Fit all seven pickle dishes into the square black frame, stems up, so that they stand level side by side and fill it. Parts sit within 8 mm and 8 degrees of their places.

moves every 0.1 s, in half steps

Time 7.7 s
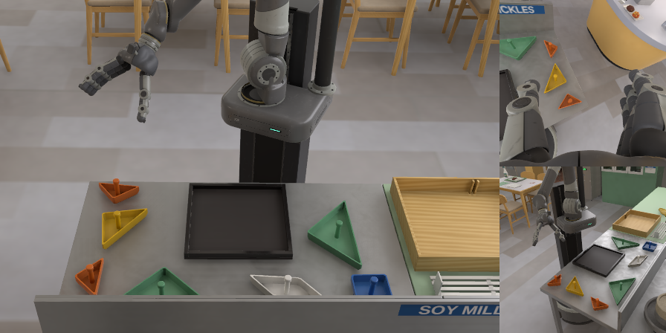C539 R411741622453564439413477543152t500408676i530590678m500590678r470590678e520633666

hold
B495500500
B484500500
B469500500
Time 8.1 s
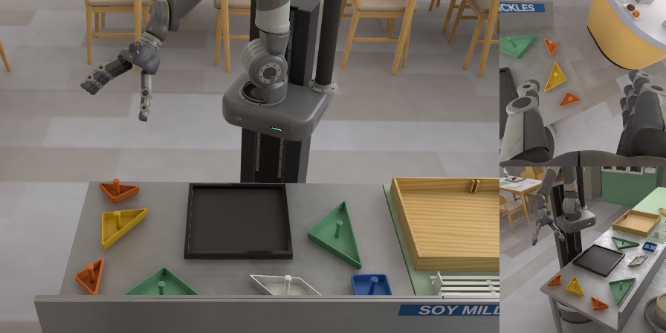C539 R413741626453565440413477543152t500408676i530590678m500590678r470590678e521633668

B456500500
B447500500
B444500500
B447500500
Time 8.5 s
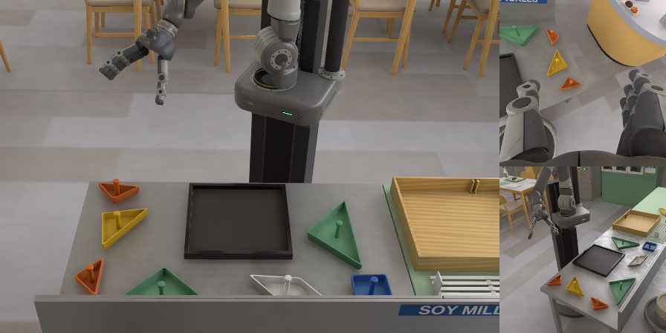C539 R422741648453564439413477543152t500408676i530590678m500590678r470590678e530633688

B455500500
B466500500
B480500500
hold
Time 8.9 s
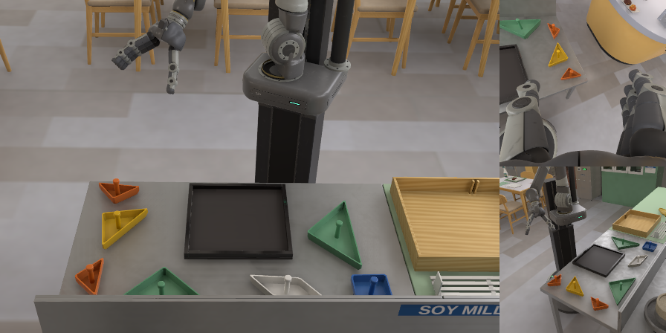C539 R428740660453564439413477543152t500408676i530590678m500590678r470590678e536633703

hold
hold
hold
hold
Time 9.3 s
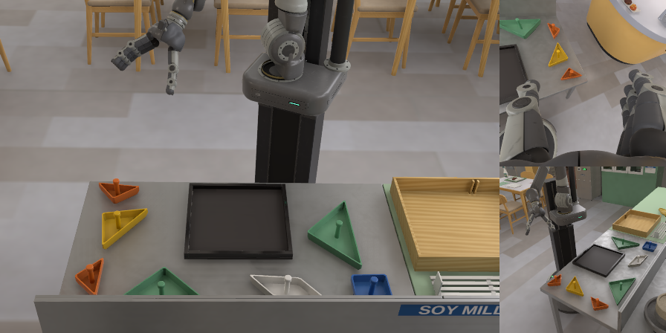C539 R427741659453564439413477543152t500408676i530590678m500590678r470590678e536633703

hold
hold
hold
hold
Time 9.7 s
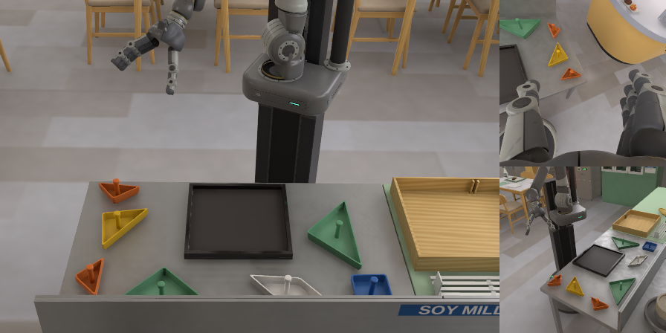C539 R427741659453564439413477543152t500408676i530590678m500590678r470590678e536633703

Ri500505498r500505498
Ri500516492r500516492
Ri500522488r500522488
Ri500523486r500523486
Ri500516489r500516489
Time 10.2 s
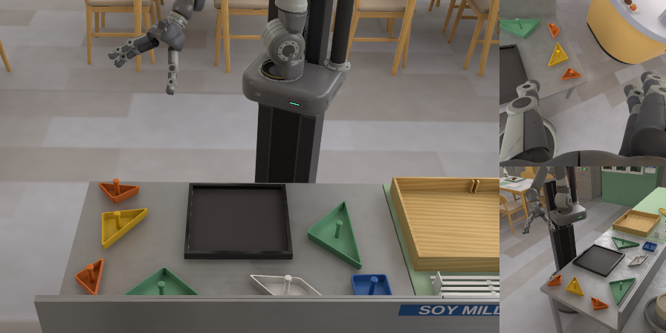C539 R427741659453564439413477543152t500408676i530607670m500590678r470607670e536633703

Ri500513490r500513490
Ri500509493r500509493
hold
Rt500504500m500497500
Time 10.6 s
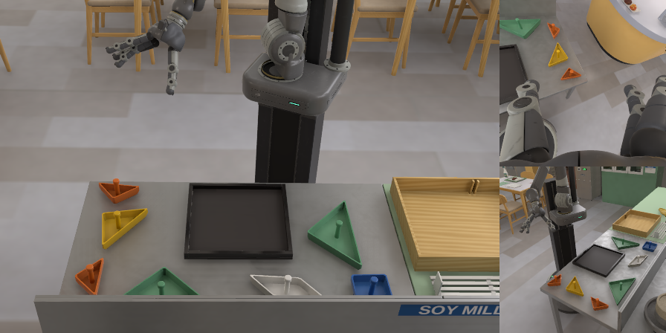C539 R427741659453564439413477543152t500407676i530625657m500590678r470625657e536633703

R499502498t500512500m500489500
R498504496501502497500m500489500
R496510491504506494500t500510499m500489499
R493518483505510491500t500508499m500490499
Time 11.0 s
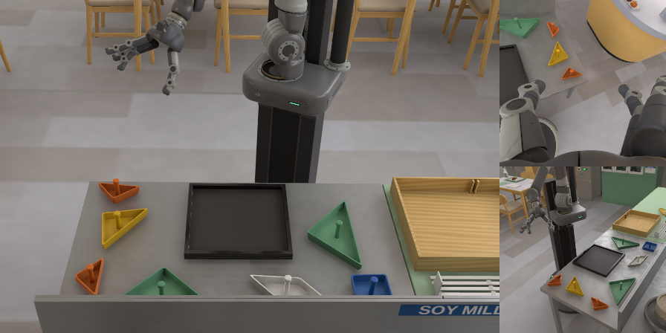C539 R427741658454566440413478544138t500418676i530625657m500579679r470625657e535633702

R490528476505514487500t500507500m500489500
R487534473508518484500t500507500m500488500
R485538469509520485500t500507500m500488500
R486540467507522486500t500507500m500488500
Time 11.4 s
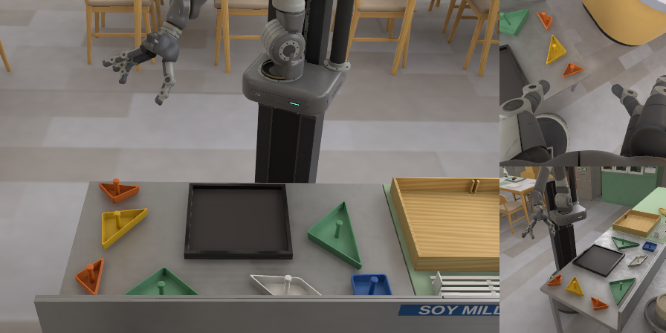C539 R424749653454574451417486555113t500427676i530625657m500564678r470625657e529633699

R488540466506522489500t500508500m500488500
R487540469507522491500t500508500m500488500
R487540469506522493500t500509500m500488500
R489540468505524496500t500509500m500488500
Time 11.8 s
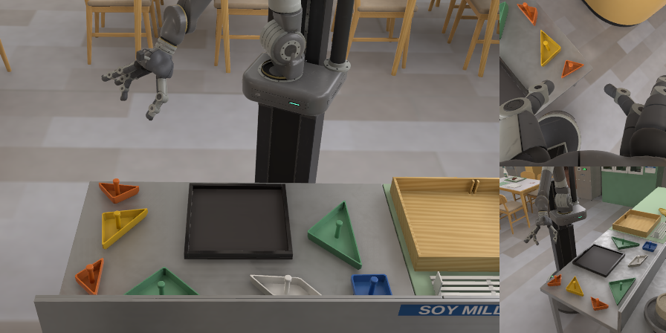C539 R421757646454579461426489566093t500435676i530625657m500551678r470625657e520634695

R489542468506524498500t500510500m500488500
R487542469506524500500t500510500m500488500
R486542467504524500500t500510500m500489500e446514475
R488542466504524500500t500509500m500495500e443516478
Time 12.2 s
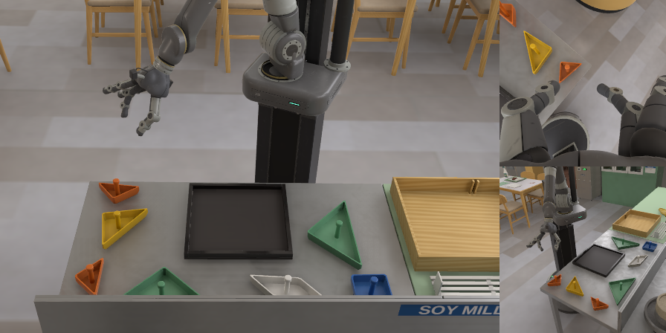C539 R418768638448582474441487579065t500446676i530625657m500535678r470625657e509636688

R488540471504524500500t500511500m500496500e445518471
R488540466503524501500t500512500
R488542466501524502500t500512499
R489542468501524502500t500502499m500497499
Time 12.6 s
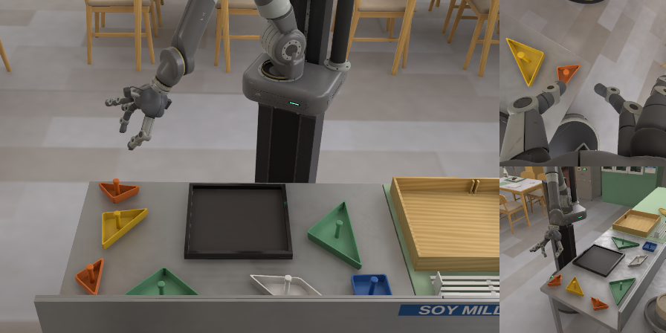C539 R415778632445582487457485589050t500459676i530625657m500532678r470625657e496641680

R489542468499522503500t500507498i500498502m500488497r500498502
R489544468497522503500t500505500i500499500m500501500r500499500
R487544469496522506500t500504500m500503501
R488544471494522507500t500500501i500501499m500505502r500501499
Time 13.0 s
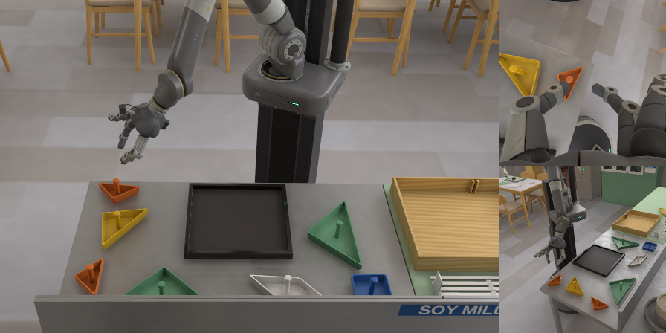C539 R412788625441581495474486595041t500464675i530621660m500529677r470621660e487649670

R489544470492520508500t500502501i500503497m500503501r500503497
R490544472493518509500t500502500i500503497m500501500r500503497
R490538476493516509500i500505496r500505496
R492528482494512507500
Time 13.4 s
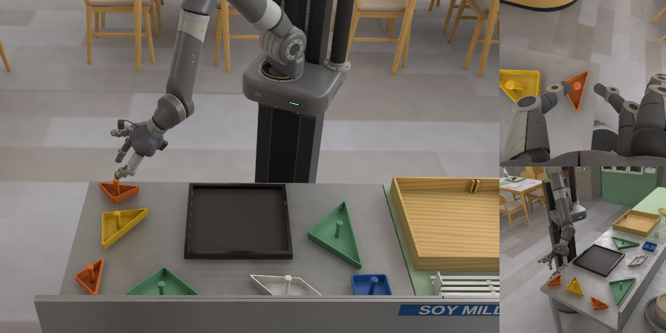C539 R410796619437577500487490599043t500465676i530620661m500531678r470620661e480658659

R495516489495506504500t500501500i500505496r500505496e484520487
R498508494i500504496r500504496
R499502498498502501500i500502498r500502498
hold
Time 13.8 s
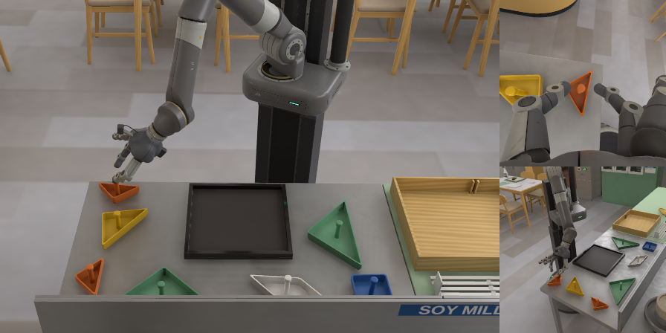C539 R408800617434576501492492599042t500466676i530624657m500531678r470624657e477660658

hold
R501500502
R501502502t500503500m500497500
R498508501t500505500m500495500
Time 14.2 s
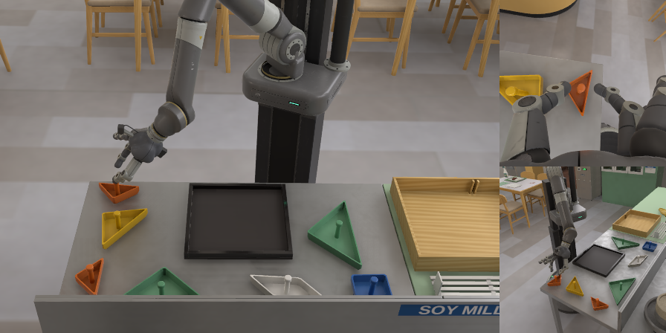C539 R409800617434575501492493599041t500467676i530625657m500531678r470625657e478661657

R494518500
R492530501t500505500m500495500
R492536501t500505500m500495500
R494536500t500505500m500495500
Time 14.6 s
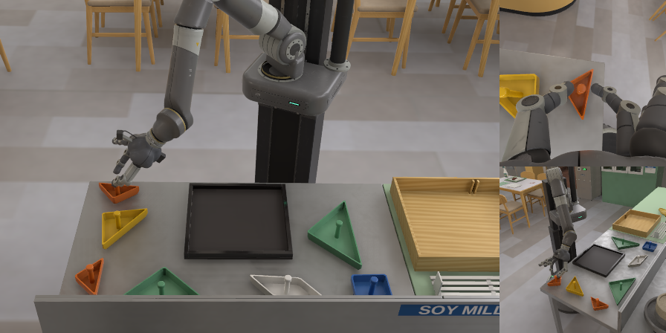C539 R407806618435576501492492599029t500472676i530625657m500525678r470625657e474665655

R496534500t500505500m500495500
R499526498t500504500m500495500
R500516500t500504500m500495500
R500506500t500504500m500495500
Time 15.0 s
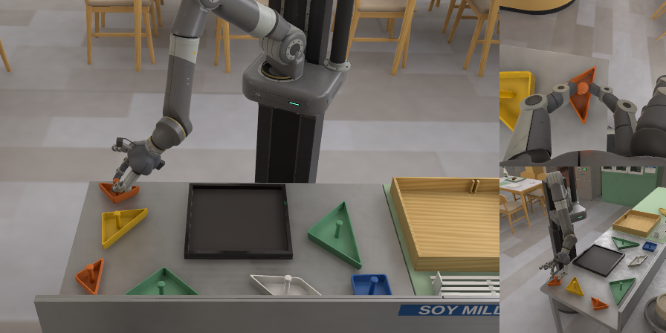C539 R407811617434576501492492599019t500477676i530625657m500520678r470625657e471669653

Rt500504500m500495500
R500500500502500499500t500504500m500495500
Rt500501500i500499501m500497499r500499501
Rt500502499i500494505m500496498r500494505
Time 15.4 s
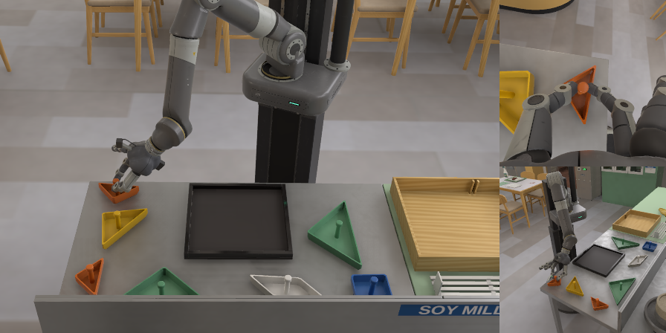C539 R406812617435576501492492599013t500480676i530625657m500516679r470625657e471669652

Rt500504499i500493506m500494498r500493506
Ri500493506r500493506
Ri500493505r500493505
R500498500
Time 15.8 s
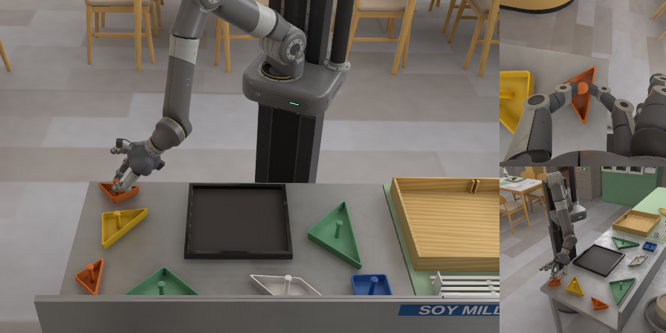C539 R406812617435576501492492599012t500480676i530617664m500515678r470617664e471669652

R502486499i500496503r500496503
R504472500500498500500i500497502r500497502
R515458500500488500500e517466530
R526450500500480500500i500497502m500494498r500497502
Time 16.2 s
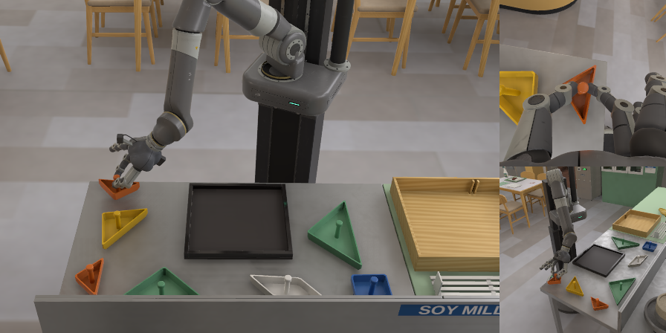C539 R407808617435576500490492599012t500481676i530612667m500516678r470612667e474665656

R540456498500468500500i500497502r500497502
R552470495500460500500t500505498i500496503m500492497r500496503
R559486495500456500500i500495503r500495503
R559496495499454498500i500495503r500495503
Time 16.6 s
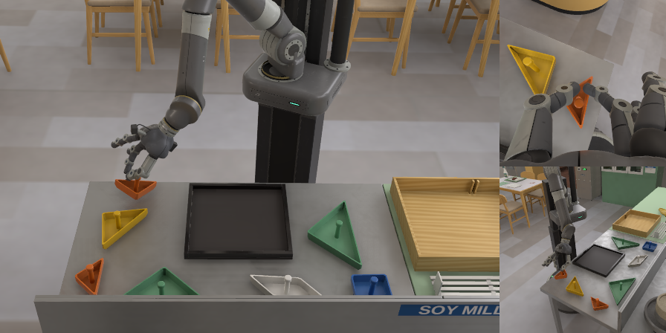C539 R419799616437575481461491592002t500484675i530608670m500509676r470608670e478656665

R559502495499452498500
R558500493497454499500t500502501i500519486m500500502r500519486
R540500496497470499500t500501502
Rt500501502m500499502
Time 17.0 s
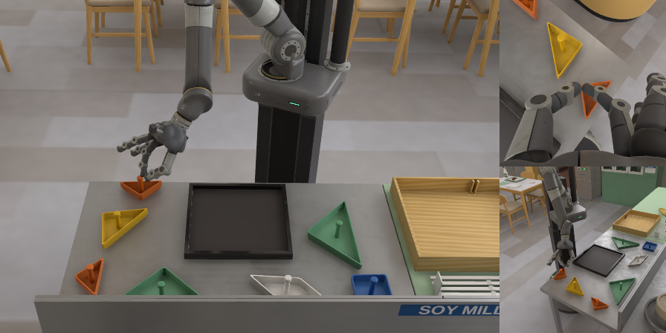C539 R430799615446576462435492576000t500486675i530619662m500509677r470619662e476654674

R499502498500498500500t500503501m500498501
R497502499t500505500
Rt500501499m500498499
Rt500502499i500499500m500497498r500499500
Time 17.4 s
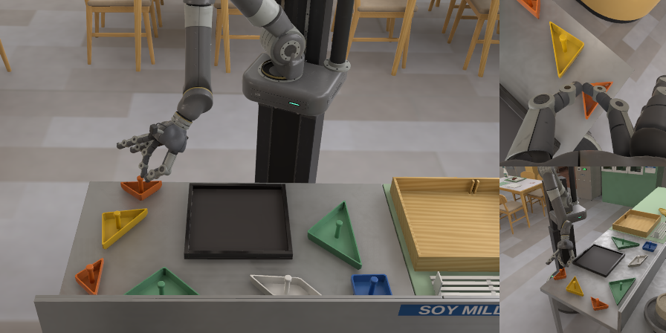C539 R430799614447576462435492575000t500488676i530625657m500508679r470625657e476654674

R499500503500504500500t500495499m500504499
R497500508500510500500t500486500i500501500m500516500r500501500
R493500518500520500500t500486500m500523501
R487500527502530499500t500483500
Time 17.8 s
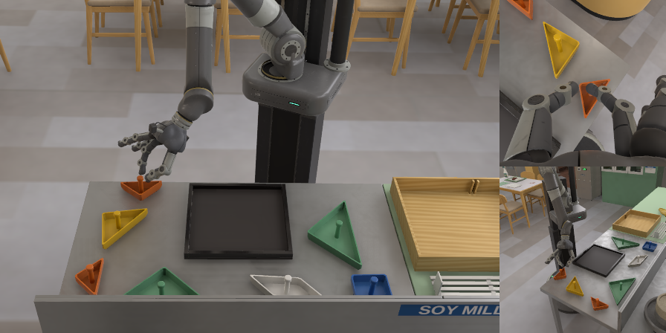C539 R430799616445576465439492579012t500480676i530624657m500516678r470624657e477654672

R486500528502534499500m500511500
R487500525502532499500
R491500519500522500500
R495500509500512500500m500501500
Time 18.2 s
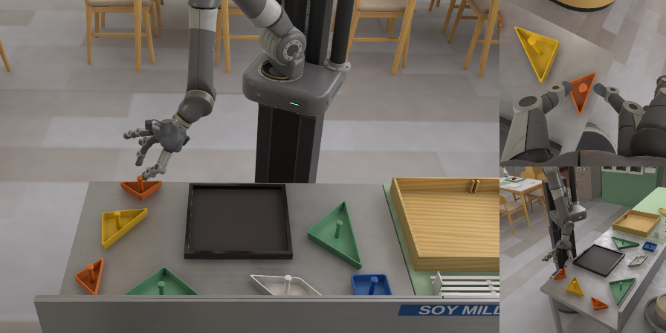C539 R427800622439576479459492591040t500467676i530625656m500531678r470625656e480654668

R498502505
hold
R500500500
hold
R500502500t500505500m500495500
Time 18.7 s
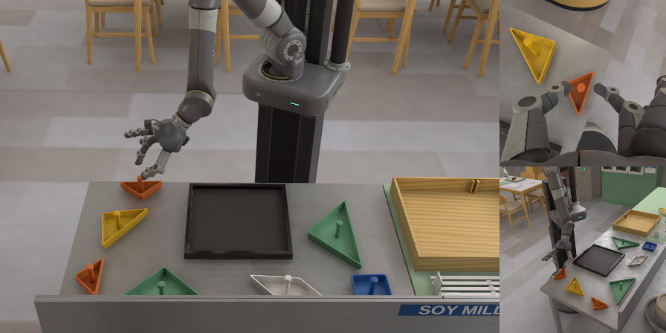C539 R426800623438576481462492592041t500467676i530625656m500531678r470625656e480654667

R497510499
R495520498m500495500
R493530499t500505500m500495500
R493538499t500504500m500495500
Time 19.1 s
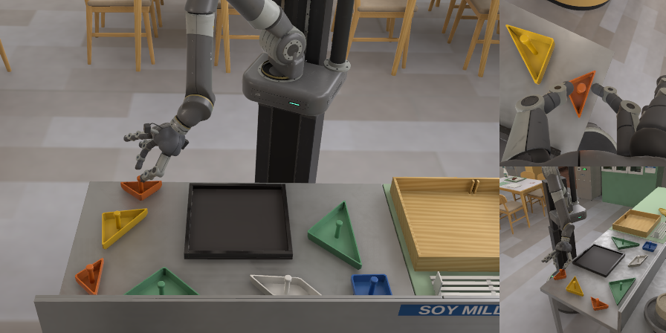C539 R425804622438576481462492592031t500472676i530625656m500526678r470625656e476657665

R495538498t500504500m500495500
R495532498t500504500m500495500
R497522499t500504500m500495500
R500512500t500504500m500495500
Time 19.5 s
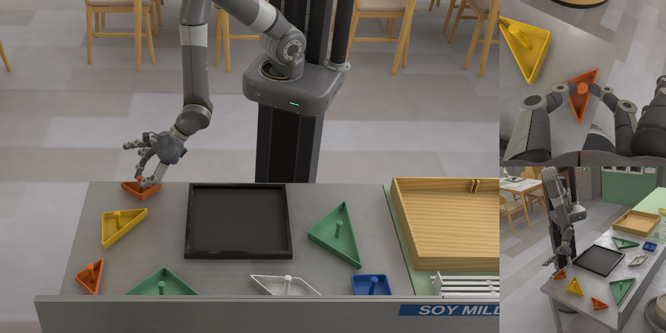C539 R424811622438576481462492592020t500476676i530625656m500520678r470625657e471663663

R503506501t500504500m500495500
Rt500504500m500495500
Rt500504501m500494500
Rt500501499i500499501m500496498r500499501
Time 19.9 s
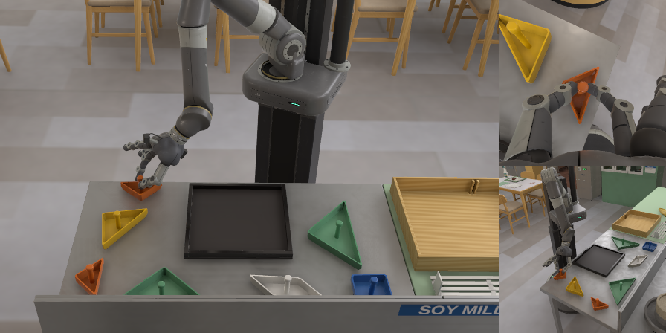C539 R424812622438576481462492592012t500480676i530625657m500515679r470625657e470664662

Rt500502499i500495504m500495498r500495504
Rt500504498i500494505m500493497r500494505
Rt500505499i500493506m500494498r500493506
Ri500494505r500494505
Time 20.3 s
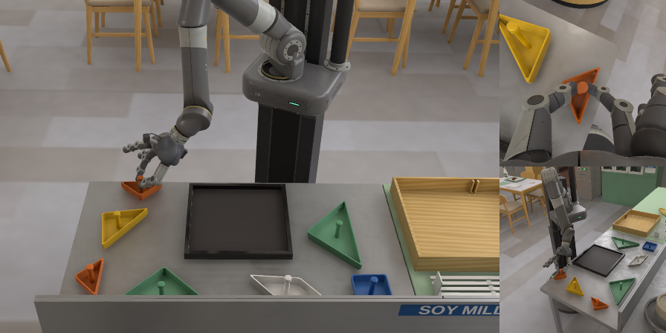C539 R424812622438576481462492592011t500480676i530618662m500514678r470618662e470664662

R500496500i500494505r500494505
R500484500i500494505r500494505
R504472498500496500500
R514458496500488500500
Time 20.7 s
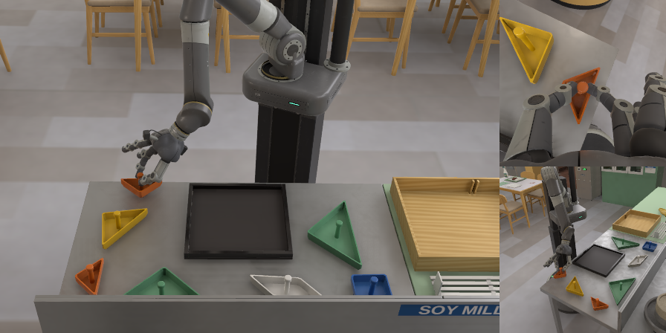C539 R425807622439576479459492591011t500480676i530612667m500515678r470612667e473661664

R522450495500478500500i500500499r500500499
R534458492500466500500i500501499m500494498
R542472491499458498500t500505499i500499500m500493498r500499500e508474555
R545488490499456498500t500505498i500494503m500492497r500494503e495486554
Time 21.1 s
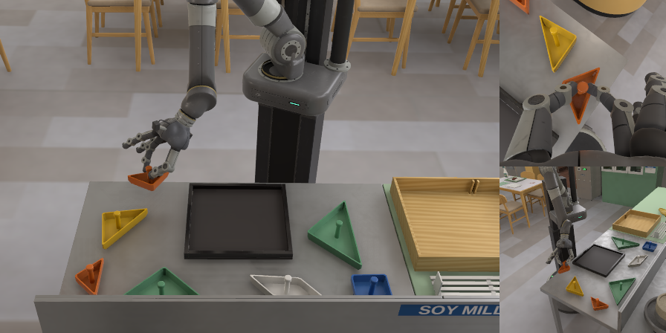C539 R433799620446576464437492577011t500480676i530611667m500515678r470611667e478653673

R545496490500454500500i500494504r500494504e485496547
R547500487500452500500t500505498i500494504r500494504e481502547
R548500486499452498500i500496503r500496503
R547502487499454498500
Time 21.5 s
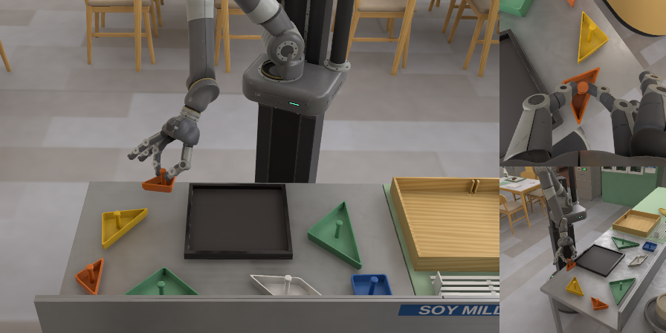C539 R443799617460577450416491554010t500481676i530605671m500514678r470605671e475653683

R547502487499454498500
R547502487499452498500
R545500488499452498500
R544500486499454498500
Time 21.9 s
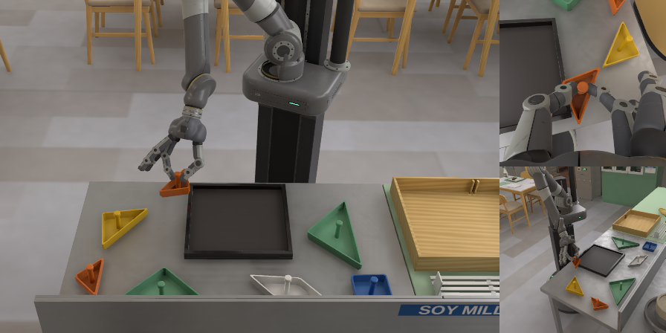C539 R455799613483577439402491517010t500481676i530604672m500514678r470604672e471655693

R546500485499454498500
R546500485499452498500
R543500484497454499500
R539502486497458499500
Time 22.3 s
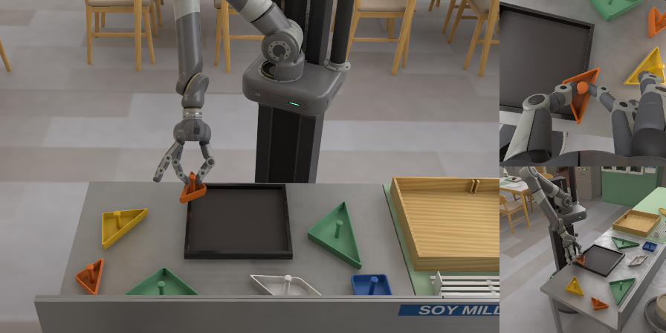C539 R465799610505577436402491482010t500481676i530604672m500514678r470604672e463662706

R533500486499464498500
R520498491499478498500
R509498496499490498500
R506500498499496498500
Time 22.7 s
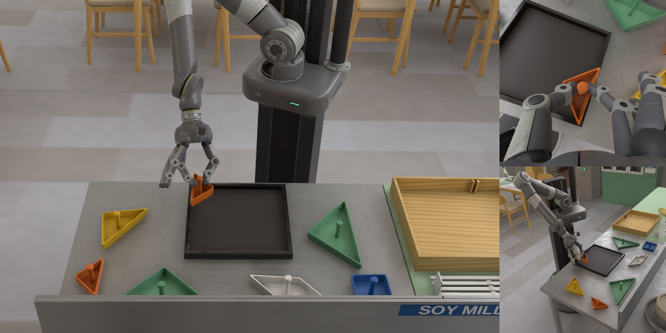C539 R469799608515577438406492468010t500481676i530604672m500514678r470604672e455673718

hold
hold
hold
R499506498500498500500
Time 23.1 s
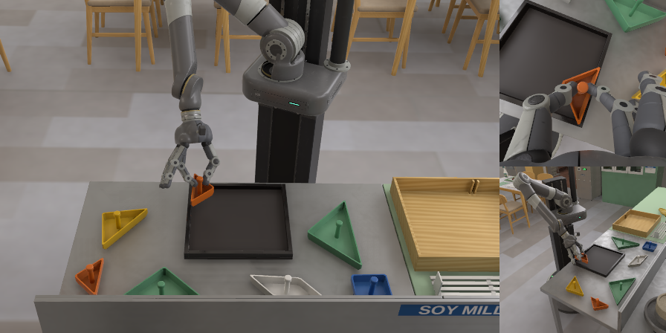C539 R469800608515577437406492468010t500481676i530604672m500514678r470604672e455674719

R499514498499496498500
R497522499497496499500
R498526501498496501500
R500526500
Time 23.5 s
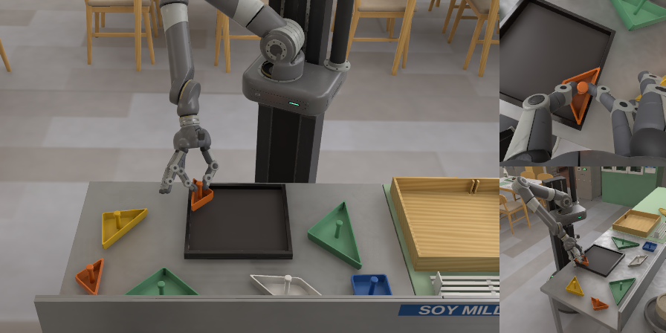C539 R469804608517576437407492465010t500481676i530604672m500514678r470604672e451680720

R500524500
R498520501
R500516500
R500510500
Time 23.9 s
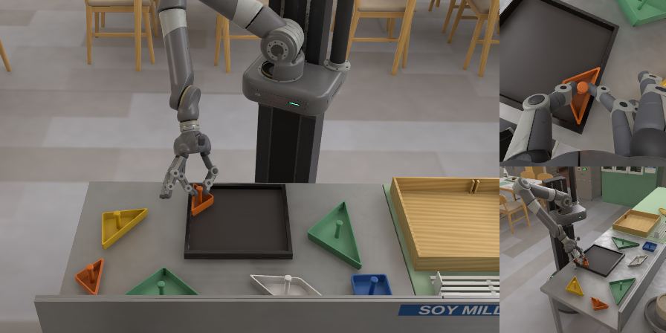C539 R469809608517576437407492465010t500481676i530604672m500514678r470604672e449681715

hold
R500500500
hold
hold
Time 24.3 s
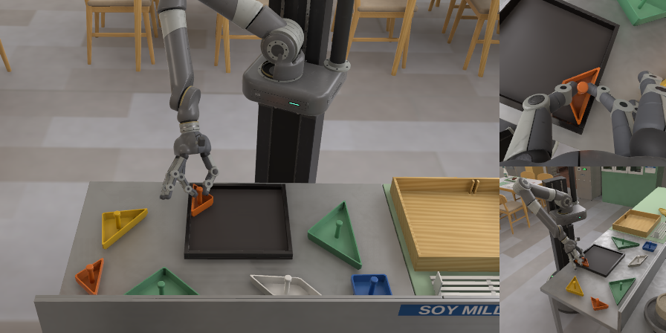C539 R469809608517576437407492465010t500481676i530604672m500514678r470604672e449681715

hold
Rt500504499m500495499r500499500
R500500500497500499500t500501500m500498500
Rt500499500m500501500r500501500
Rt500498500m500502500r500501500
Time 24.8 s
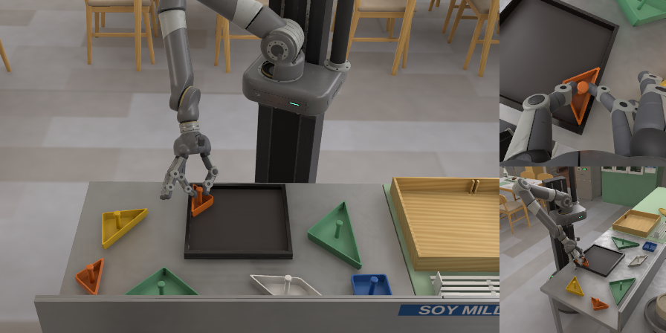C539 R469809608518575436407492465012t500480676i530604672m500515679r470603672e449682716

Rt500496499m500503499
Rt500495500m500504500
Rt500492500i500510493m500509500r500510494
Rt500495500i500515490m500508500r500515490
